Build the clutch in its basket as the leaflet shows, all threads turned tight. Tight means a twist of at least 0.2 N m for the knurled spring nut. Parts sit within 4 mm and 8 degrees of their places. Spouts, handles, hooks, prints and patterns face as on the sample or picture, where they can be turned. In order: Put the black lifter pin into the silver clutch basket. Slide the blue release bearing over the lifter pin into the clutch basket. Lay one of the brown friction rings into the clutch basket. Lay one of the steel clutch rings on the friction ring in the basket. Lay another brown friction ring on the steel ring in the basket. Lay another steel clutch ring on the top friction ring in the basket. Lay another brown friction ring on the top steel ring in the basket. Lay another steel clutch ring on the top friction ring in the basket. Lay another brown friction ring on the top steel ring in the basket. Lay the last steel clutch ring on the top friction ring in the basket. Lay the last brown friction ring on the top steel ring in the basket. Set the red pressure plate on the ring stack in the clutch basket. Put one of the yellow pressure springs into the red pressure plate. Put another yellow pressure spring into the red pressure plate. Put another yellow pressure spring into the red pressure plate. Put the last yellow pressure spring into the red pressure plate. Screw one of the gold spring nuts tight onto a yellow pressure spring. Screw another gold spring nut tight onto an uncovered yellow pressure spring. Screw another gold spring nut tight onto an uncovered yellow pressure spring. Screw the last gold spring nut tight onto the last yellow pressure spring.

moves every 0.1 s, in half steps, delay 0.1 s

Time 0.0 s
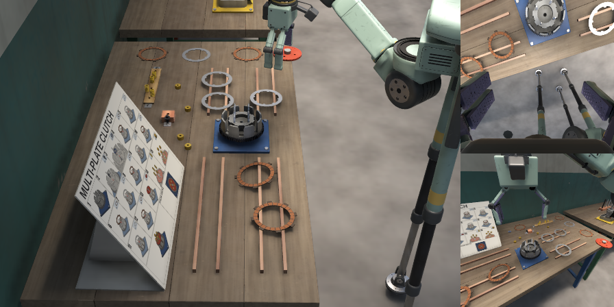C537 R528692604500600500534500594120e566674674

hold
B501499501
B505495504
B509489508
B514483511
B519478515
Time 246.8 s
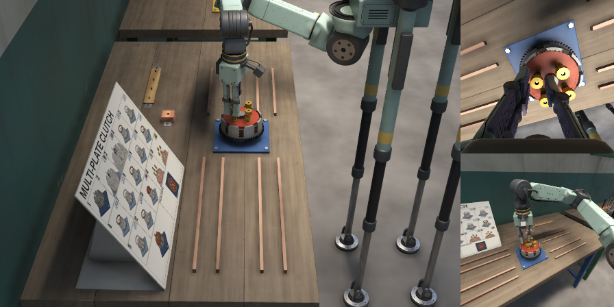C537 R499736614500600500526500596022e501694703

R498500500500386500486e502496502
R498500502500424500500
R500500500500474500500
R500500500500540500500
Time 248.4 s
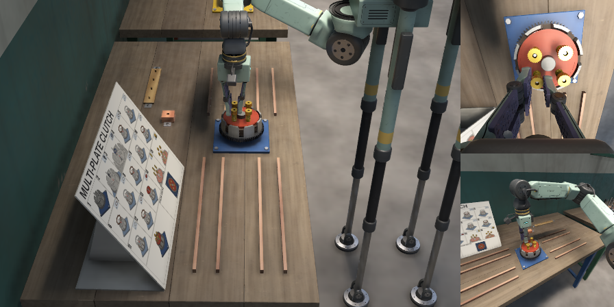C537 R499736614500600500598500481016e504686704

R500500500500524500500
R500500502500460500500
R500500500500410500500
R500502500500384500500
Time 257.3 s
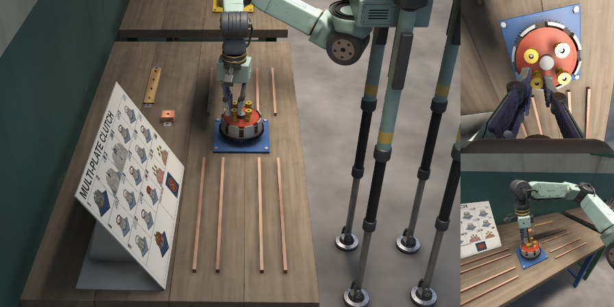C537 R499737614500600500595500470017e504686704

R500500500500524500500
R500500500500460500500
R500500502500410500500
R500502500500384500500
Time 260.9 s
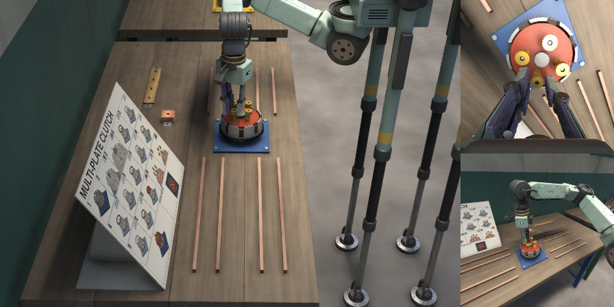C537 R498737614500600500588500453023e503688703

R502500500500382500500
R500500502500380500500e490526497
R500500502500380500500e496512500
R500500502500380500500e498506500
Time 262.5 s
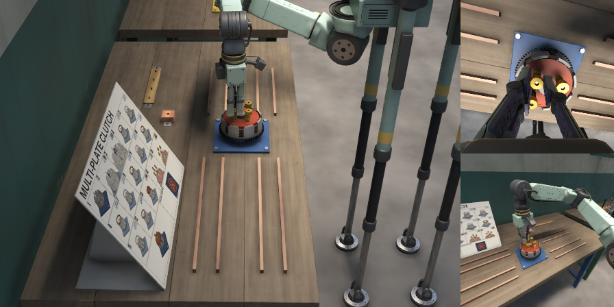C537 R498737614500600500492500600017e501693703

R502502498500620500500e516462503
R500502498500622500500e506484501
R500502498500622500500e500498498
R500502498500620500500e500498498
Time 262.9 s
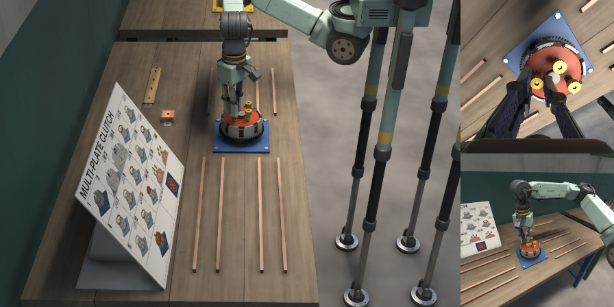C537 R499737614500600500571500570016e504686704

R500502496500618500500e498504500
R500502496500620500500e500498498
R498502496498622500500e498504498
R498502496498612500510e500500500
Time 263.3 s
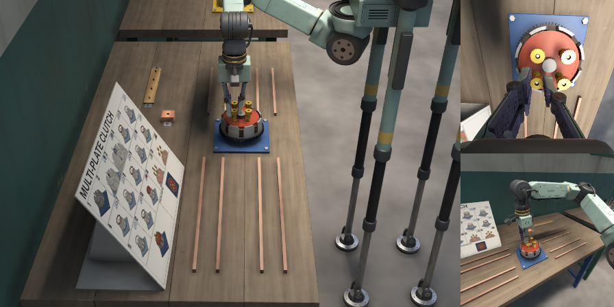C537 R499737614500600500600500491016e504686704

R498502496498576500506
R498502498500526500500
R500500500500460500500
R500498500500408500500
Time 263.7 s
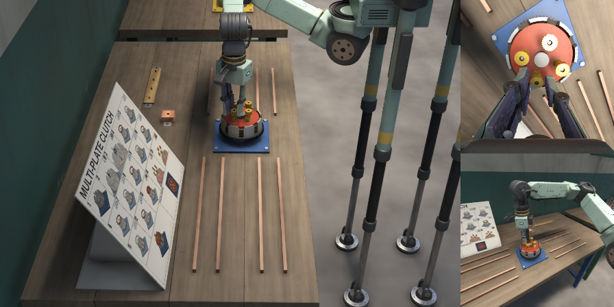C537 R499737614500600500592500461023e504686703

R500500500500384500500
R500500502500380500500
R500500502500382500500e488532495
R500500500500378500500e494516497
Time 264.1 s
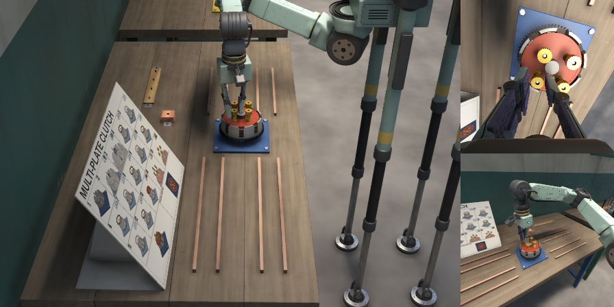C537 R499737614500600500594500533023e501693703

R500500500500380500500e500500500
R500500500500380500500e502494500
R498500502500378500500e502496500
R498500500500380500500e500498500
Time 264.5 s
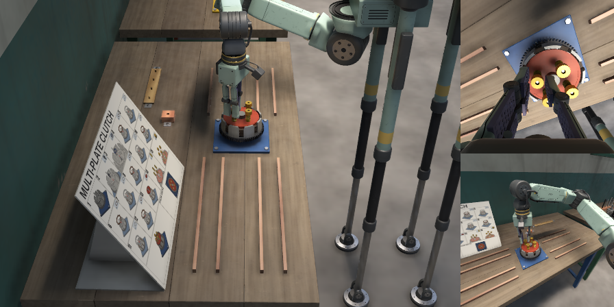C537 R499737614500600500535500594023e501695703

R500500500500382502500e496508496
R500500500500388502485e502496500
R500502500500426500500
R500500500500476500500
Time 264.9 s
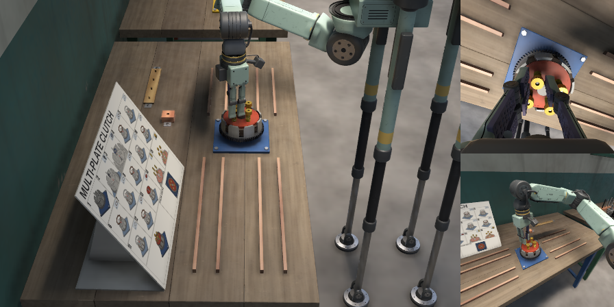C537 R498737614500600500456500590022e501695703

R500500500500540500500
R500500498500592500500e516458505
R500500498500616500500
R500500498500622500500e516460503
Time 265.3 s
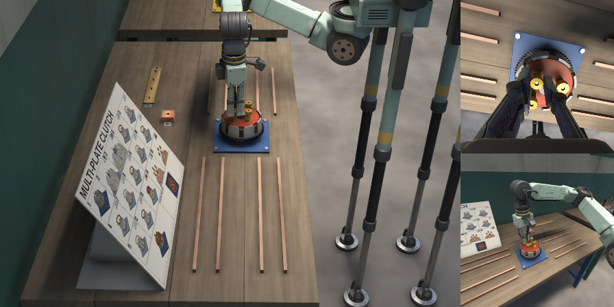C537 R498737614500600500492500600017e502691703

R500500498500620500500e506486501
R500500498500620500500e498504498
R500500498500622500500e500500500
R500500496500620500500e500498500
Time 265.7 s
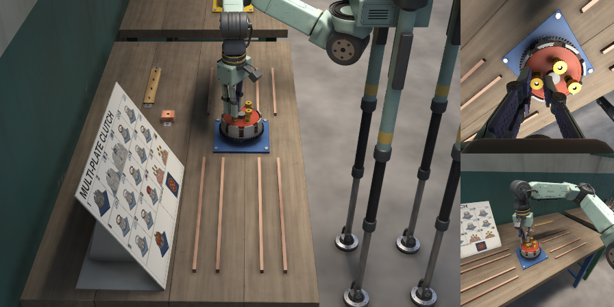C537 R499737614500600500571500570016e504687704

R500500496500622500500e500496498
R498500496500622500500e496508498
R498500496500618500500e500498498
R498500496498614500510e496508498
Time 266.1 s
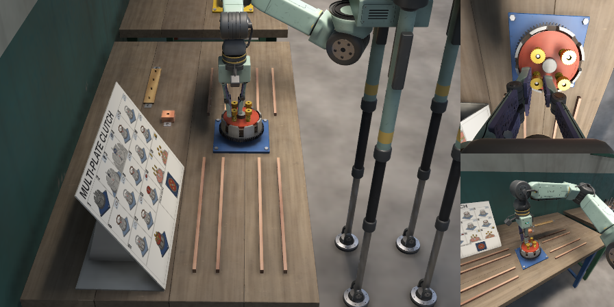C537 R499737614500600500600500492016e504686704

R498500496498576500506e494512499
R498500498500532500500
hold
hold
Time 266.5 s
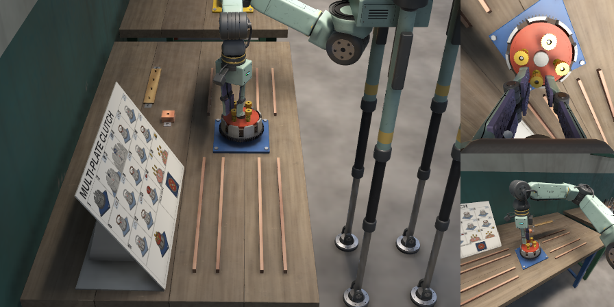C537 R498737614500600500586500449023e504687703

R500500500500500500500
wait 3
R500500502500452500500
R500500502500404500500
R502502500500380500500
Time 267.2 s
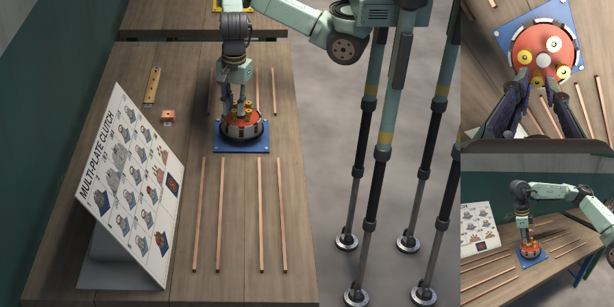C537 R498737614500600500595500469023e503688703

R502502500500380500500
R502500500500378500500e496512500
R500500502500378500500e500500500
R500500502500380500500e504492502
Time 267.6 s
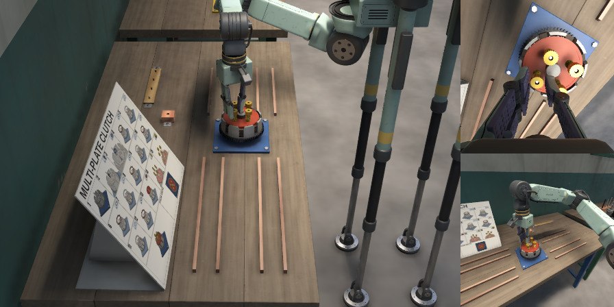C537 R499737614500600500585500552023e500695702

R498500500500378500500e500500500
R498500502500380502500e502496500
R500500500500380500500
R500500500500382500500e500500500
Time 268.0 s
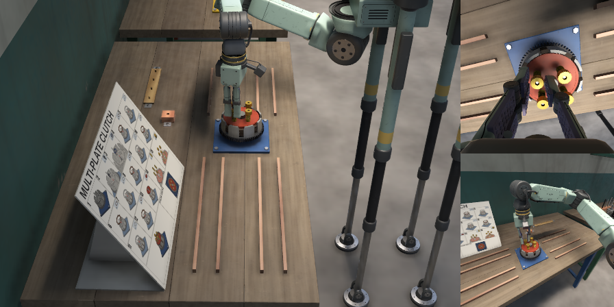C537 R499737614500600500515500599023e501695703

R498500500500386500485e500500498
R498498502500426502500
R500500500500474500500
R500500500502530500500
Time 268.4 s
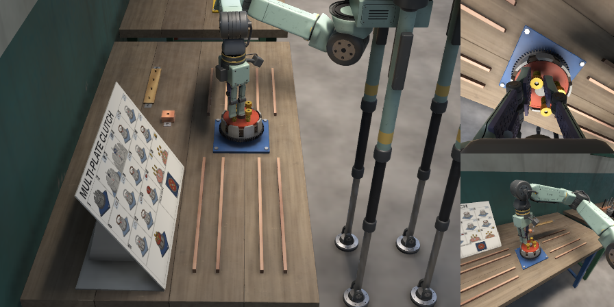C537 R498737614500600499452501588018e500696703

R500500500500572500500
R500500500500592500500
R500500500500596500500
R500500500500598500500
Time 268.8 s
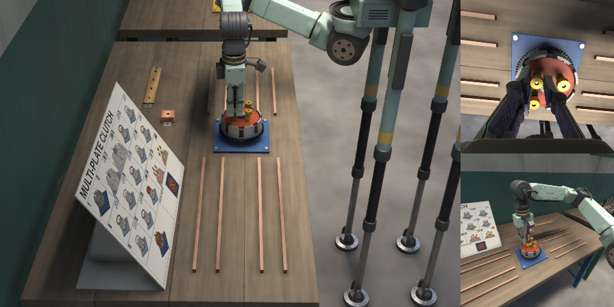C537 R499737614500600500499500600017e502692703

R500500500500592500510
R500500500500562500505
R500500500500522500500
R500500500500464500500
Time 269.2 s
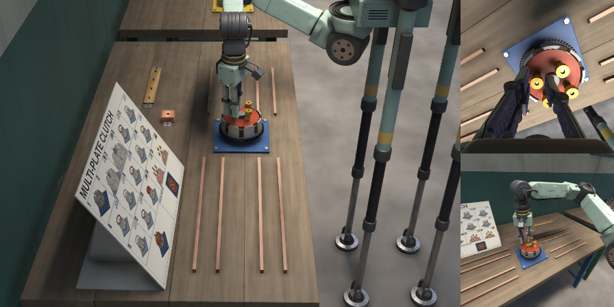C537 R499737614500600500549500587022e505686704

R500500500500418500500
R500502500500394500500
R500500500500398500486
R500500500500430500500
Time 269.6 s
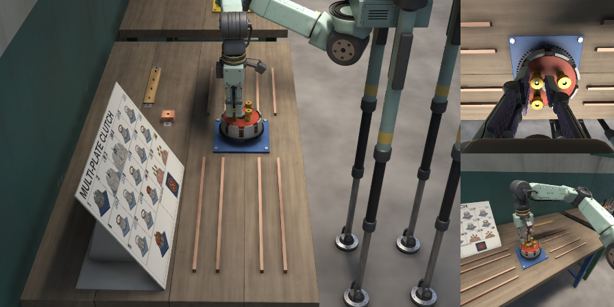C537 R499737614500600500493500600021e502691703

R500500500500476500500
R500500500500526500500e506482503
R500500500500562500500
R500500500500580500500
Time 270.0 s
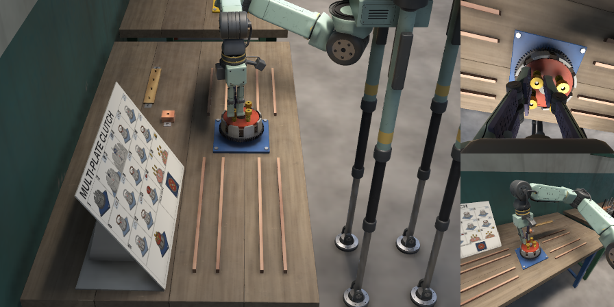C537 R499737614500600500486500599017e501694703

R500500500500584500500
R500500500500586500500
R500500500500580500500e510480501
R500500500500552500500
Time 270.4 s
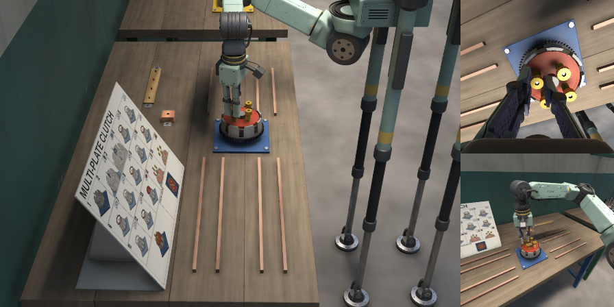C537 R499737614500600500543500590017e504687704

hold
hold
hold
R500500500500554500500e496508500
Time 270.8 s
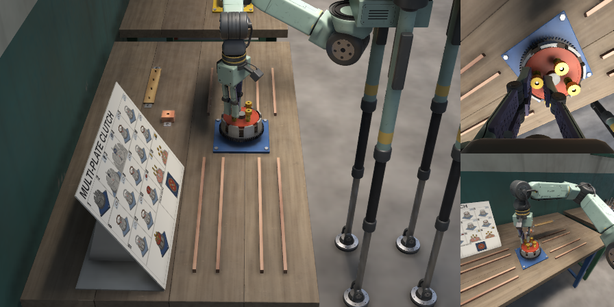C537 R499737614500600500556500583016e505686704

R500500500500594500500e498502500
R500500500500574500500
R498500502500534500505
hold
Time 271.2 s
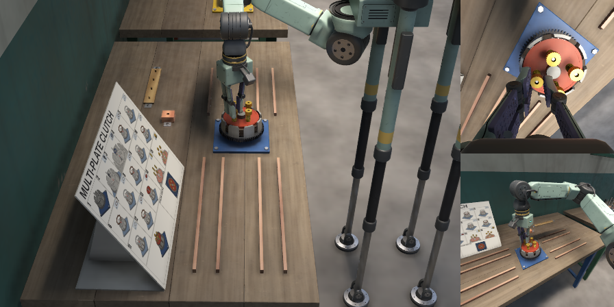C537 R499737614500600500586500551017e504686704

hold
hold
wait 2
R500486500
R504468502
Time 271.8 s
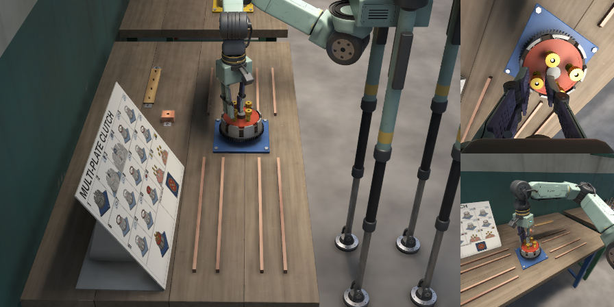C537 R499737614500600500587500550023e505686704

R519442512
R534424525
R545414534
R549416538500500500537
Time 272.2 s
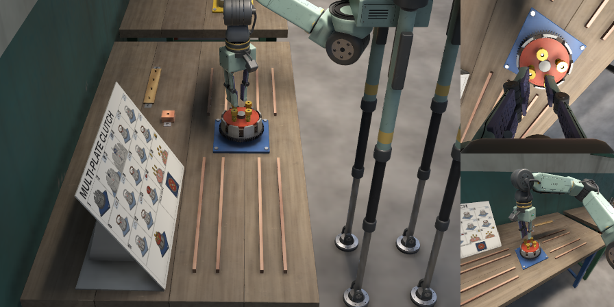C537 R502727617500600499587500550023e507681706

R540438529
R527460518
R511482509
hold
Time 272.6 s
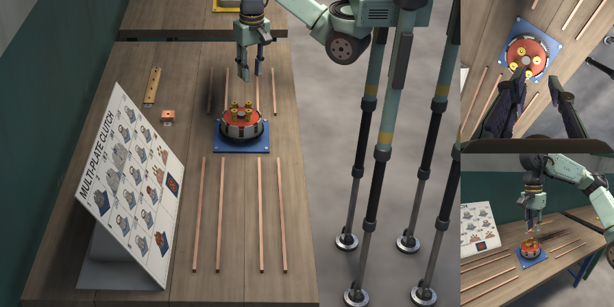C537 R511712623500600499587501550041e513675711

hold
hold
hold
hold
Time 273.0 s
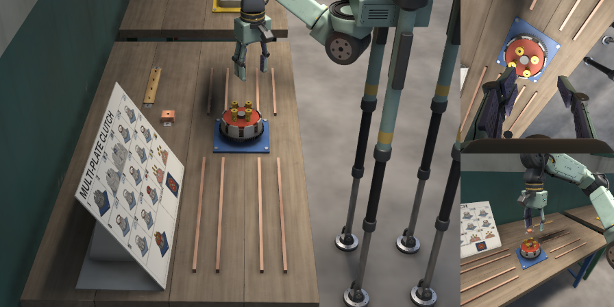C537 R511712623500600499587500550060e513675711

hold
hold
hold
hold
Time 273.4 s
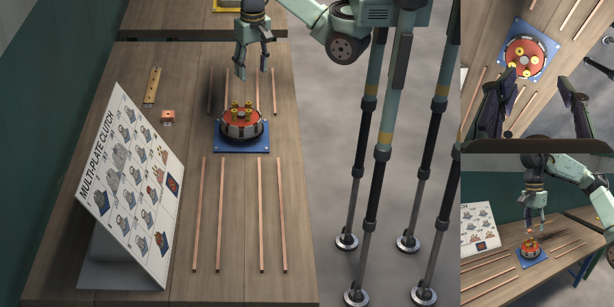C537 R511712623500600499587500550060e513675711

hold
hold
hold
hold
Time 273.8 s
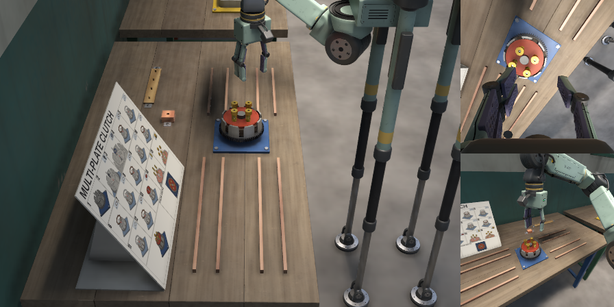C537 R511712623500600499587500550060e513675711

done
